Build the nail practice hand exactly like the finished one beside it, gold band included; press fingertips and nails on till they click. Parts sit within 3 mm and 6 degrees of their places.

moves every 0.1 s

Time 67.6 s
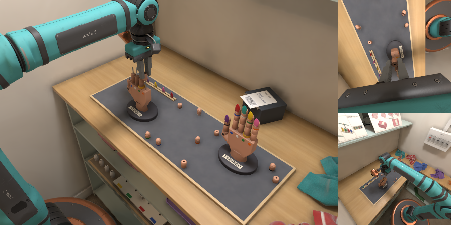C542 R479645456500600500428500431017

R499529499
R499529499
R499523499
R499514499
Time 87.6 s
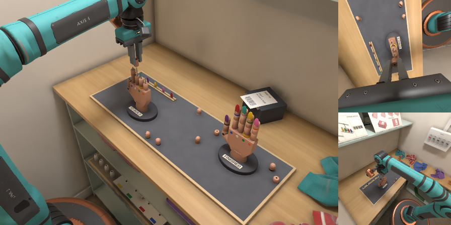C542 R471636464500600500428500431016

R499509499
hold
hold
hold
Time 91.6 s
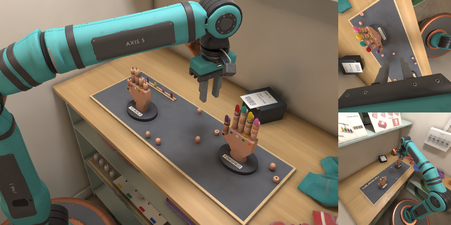C542 R529629403500600501413500451031

R572504455499507500500
R573513459499507500500
R573523462499507500500
R570536466499506499500
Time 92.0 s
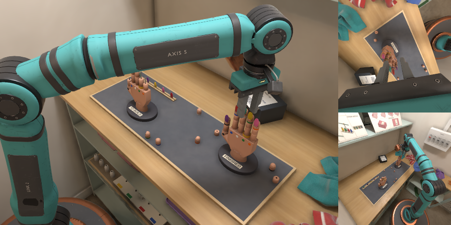C542 R553632390499600500409500458031

R566547470500506499500
R558558476500505499500
R550566480500505499500
R536572487
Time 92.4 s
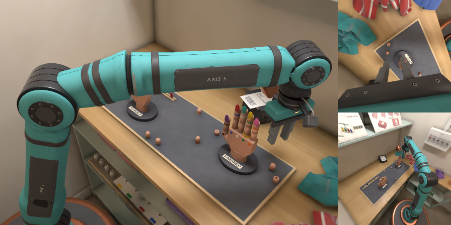C542 R573649381500600501407500463031

R523575492
R511571496
R503563499
R500547500
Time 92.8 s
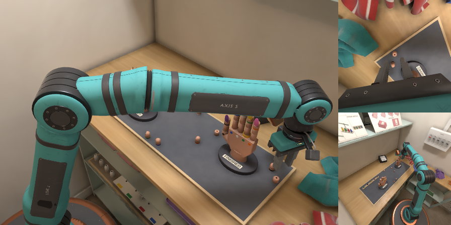C542 R579672379500600500406500465031

R499532501
R499517501
hold
hold
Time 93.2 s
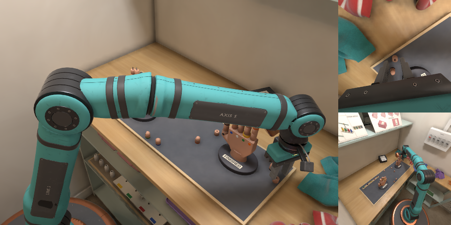C542 R579681379500600500406500465031

hold
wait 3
R499498502
hold
hold
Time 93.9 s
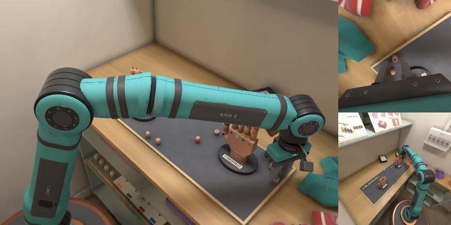C542 R579681379500600500406500465031

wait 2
R498501501
R498505501
R498510501
R498514501
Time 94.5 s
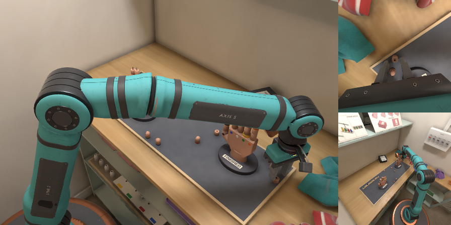C542 R579683379500600500406500465031

R498514501
R498511501
R499507500
hold
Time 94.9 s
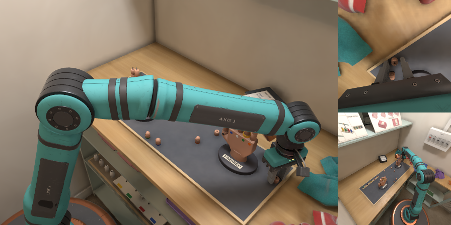C542 R579687380500600500406500465031

R499500500
R499498501500501500469
R498498501
hold
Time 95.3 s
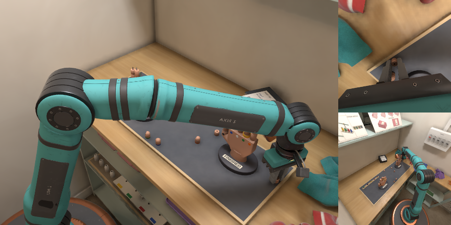C542 R579687380500600500406500465016

hold
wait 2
R499490500
R499480500
R499462500
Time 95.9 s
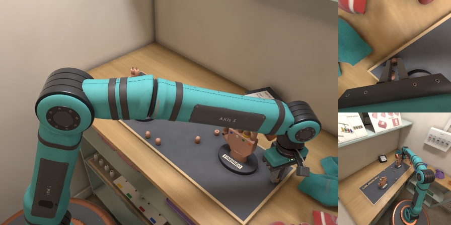C542 R579685379500600500406500466016

R499446500
R499434501
R498427501
R493425505499499500500
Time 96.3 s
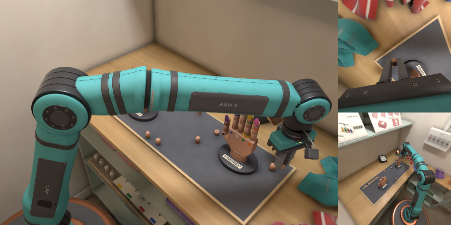C542 R579667380500600500406500466016

R486424511499498500500
R474425520500497500500
R463429528500496500500
R454435534500495500500
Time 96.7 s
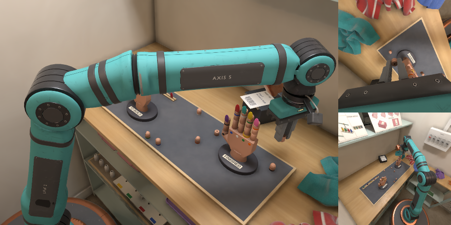C542 R573643384500600500407500463016

R448441540500494500500
R442453544500494500500
R437465548500493500500
R433479551500493501500
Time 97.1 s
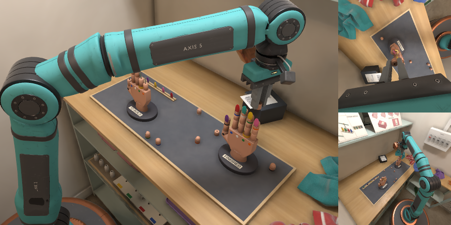C542 R555627398501600499410500457016

R432490552500493501500
R432496552501493501500
R432498552501493500500
R431499552501492500500
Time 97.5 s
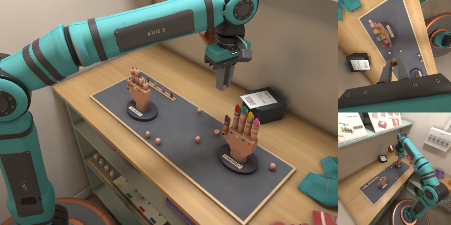C542 R534625415500600499414500450016

R431499553501492500500
R431501553501492501500
R432503553501493501500
R432507552501493501500
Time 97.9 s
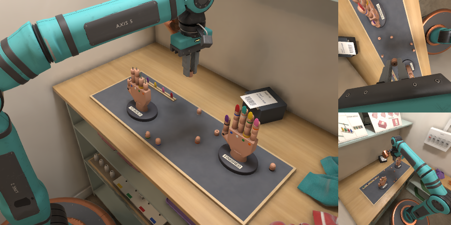C542 R512625431500600499418500442016

R432511552501493500500
R431516552501492500500
R433519551501492500500
R438519547500493501500
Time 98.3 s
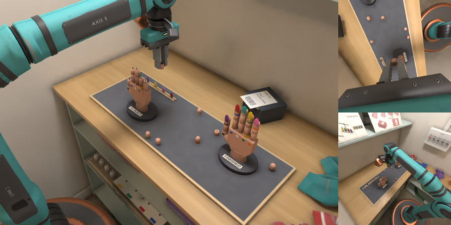C542 R490629448501600499423500436016

R447517541500494501500
R461513530501496501500
R474509519
R486505510
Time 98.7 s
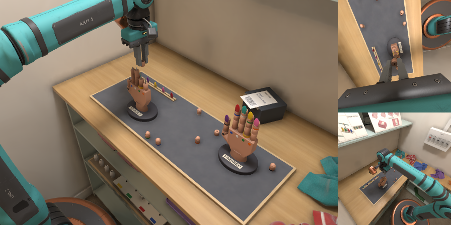C542 R476634459500600500427500432016

hold
R497500501500499500500
hold
hold
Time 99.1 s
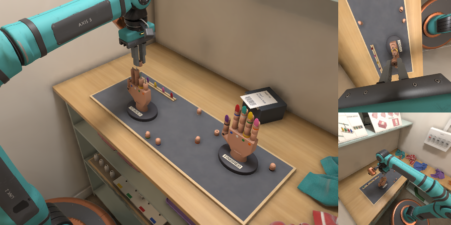C542 R474635460500600500428500431016

hold
hold
hold
R500499499
R500499498
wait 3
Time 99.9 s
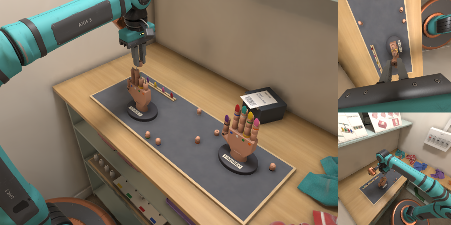C542 R475635460500600500428500431016

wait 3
R499501500
R500504500
R500508500
R500512499
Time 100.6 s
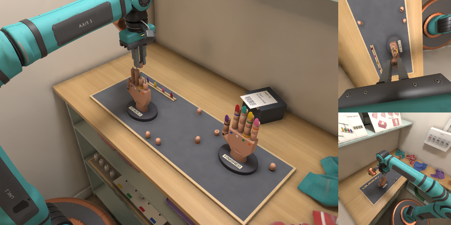C542 R475637460500600500428500431016

R499514499
R499515499
R499512499
R499509499
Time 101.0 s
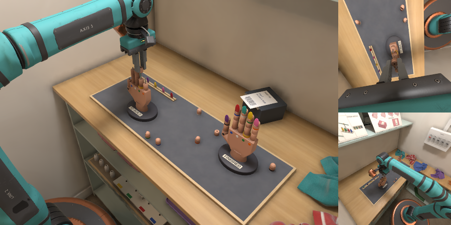C542 R475641460500600500428500431016

hold
hold
hold
hold
R499504499
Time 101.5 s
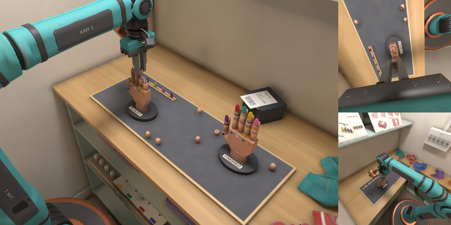C542 R475642460500600500428500431016

R499510499
R499514499
R500515499
R499511499
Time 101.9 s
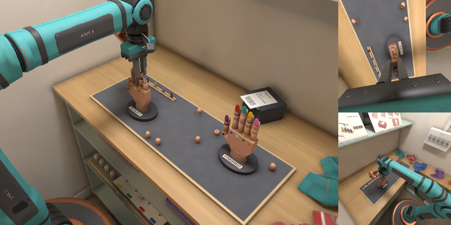C542 R475647460500600500428500431016

hold
hold
hold
R500499499500500500510
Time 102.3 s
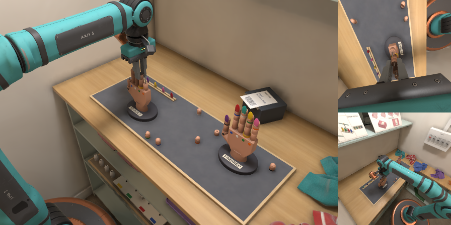C542 R475648460500600500428500431017

hold
hold
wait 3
R499490500
R500481499
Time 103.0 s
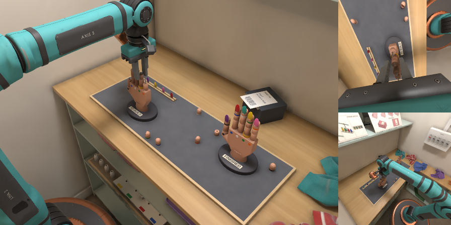C542 R475648460500600500428500431026

R503475498500502500500
R509475494500505500505
R524482488500511500500
R539491480500518500500
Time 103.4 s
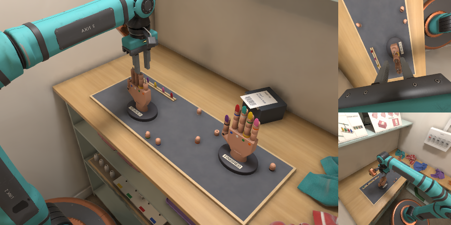C542 R477640459500600500425500434031

R556500472500525500500
R568508467500530500500
R573520464500532499500
R573532464500532499500
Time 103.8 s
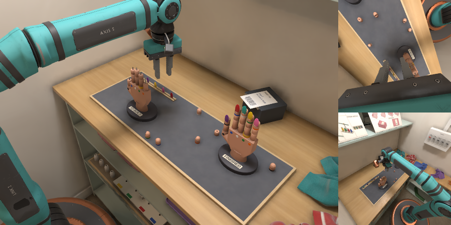C542 R497642450499600500408499460031

R569545465500531499500
R565554467499529499500
R562559469499528499500
R560562470499527499500
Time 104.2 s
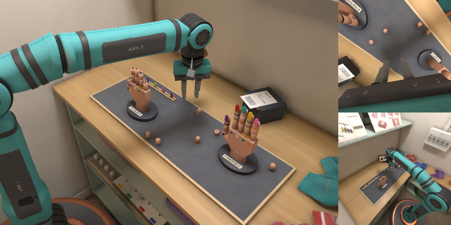C542 R519658440499600500400499492031

R557561471500526499500
R553557473500524499500
R542545478500519499500
R529532485500513499500
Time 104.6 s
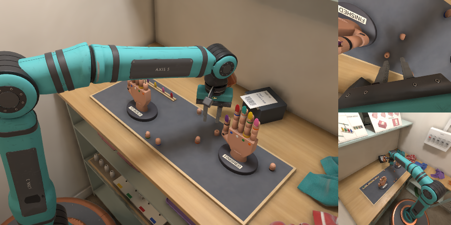C542 R537676431499600500402499519031

R516518492
R506507496499503499500
hold
R500500499
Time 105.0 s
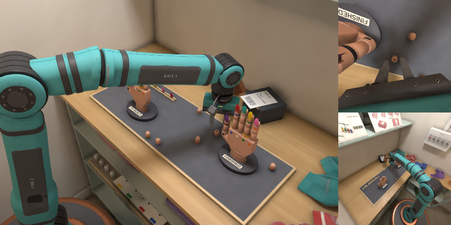C542 R541681429500600500403500525031

R500500500500500500500
hold
R499499500
hold
hold
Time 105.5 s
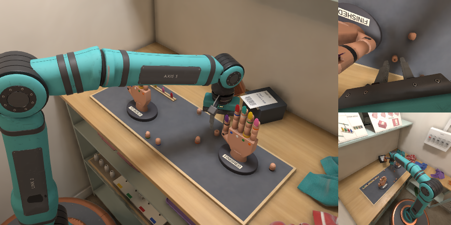C542 R541681429500600500403500525031

hold
R499498500
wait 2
R499502501
R499505501
R499511501
R499515500
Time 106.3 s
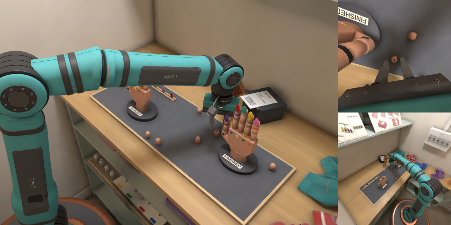C542 R541683429500600500403500525031

R499515500
R499512500
hold
R499502499
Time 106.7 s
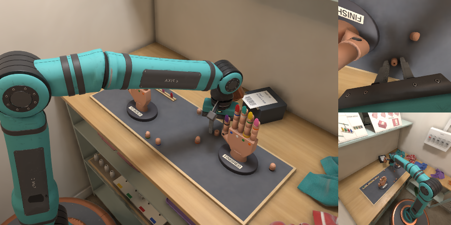C542 R541687430500600500403500525031

hold
R499499499500500500469
R499499500
hold
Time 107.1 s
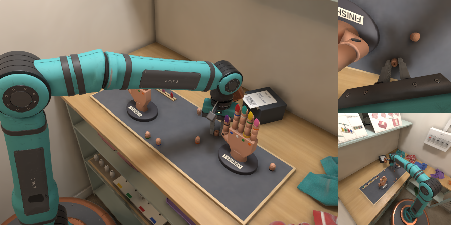C542 R541687429500600500403500525017

hold
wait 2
R497491501500499500500
R493480503500497500500
R482462507500492500500
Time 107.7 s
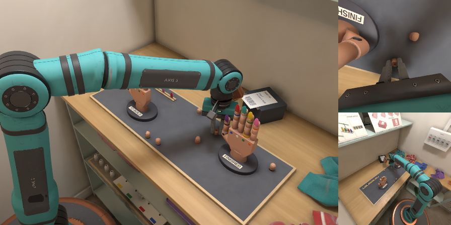C542 R540685430500600500403500524017

R469447513500486500500
R456439518501480500500
R447436522501476500500
R442437525500474500500
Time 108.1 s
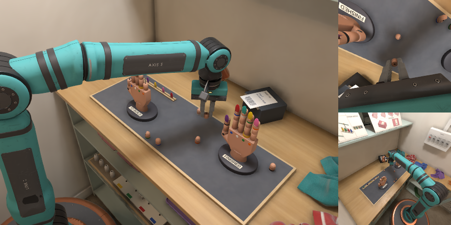C542 R529668435500600500400500506017

R439439526500472500500
R437441527500471501500
R436442527500470501500
R433448528500469501500
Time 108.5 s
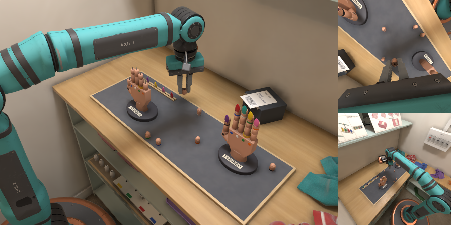C542 R509649443501600499403501474017

R430457529500468501500
R431471529501468501500
R436484527501471501500
R449493521501477501500
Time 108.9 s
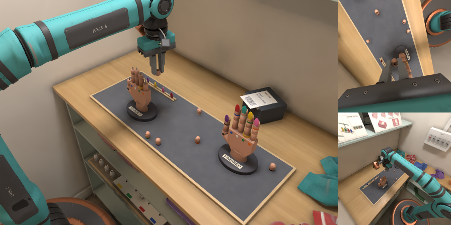C542 R487638452501600500418500442017

R464497514500484501500
R480499508500491501500
hold
hold
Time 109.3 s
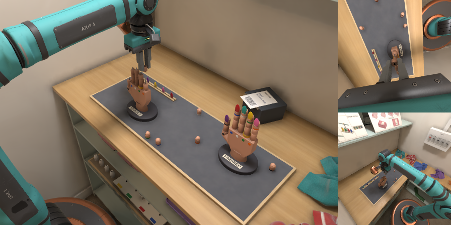C542 R479637456500600500427500431017

hold
hold
hold
R499499499
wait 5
R500501498
R500504498
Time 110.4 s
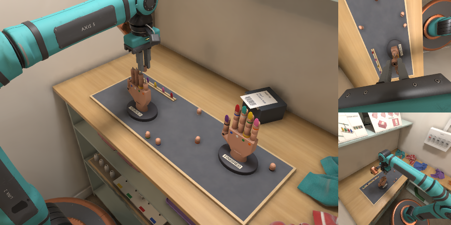C542 R478638456500600500427500431017

R500508498
R500512499
R500515499
R499515499
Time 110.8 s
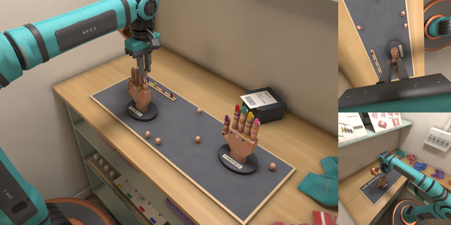C542 R479642456500600500427500431017

R499513499
R499509499
hold
hold
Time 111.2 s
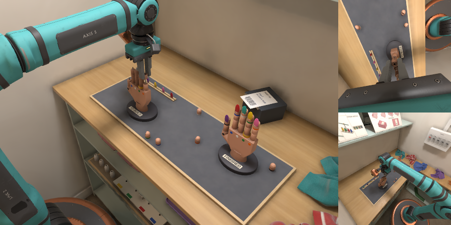C542 R479645456500600500427500431017

hold
hold
R499504499
R499510499
R499514499
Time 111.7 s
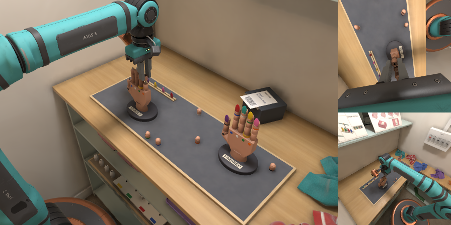C542 R479647456500600500427500431017

R499515499
R499510499
R499506499
hold
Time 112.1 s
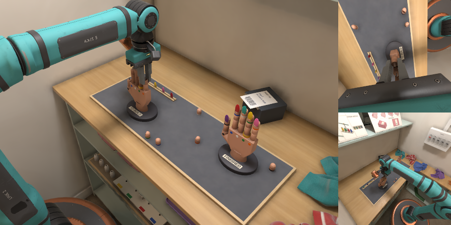C542 R479650456500600500427500431017

hold
R499500499500500500510
R499500499500500500509
hold
